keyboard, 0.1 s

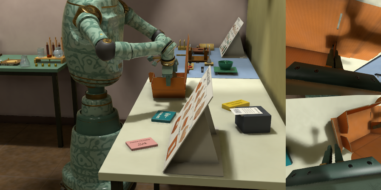R 115 502 1834, 6 91 41, 12 -41 90, 10. L 181 574 2167, 36 93 -4, 11 0 99, 2. Base. Camera 610, -1 29 96, 100 2 0

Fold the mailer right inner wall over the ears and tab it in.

R> d1 r6 w11 k4 z5 L> f2 s1 l1 x2
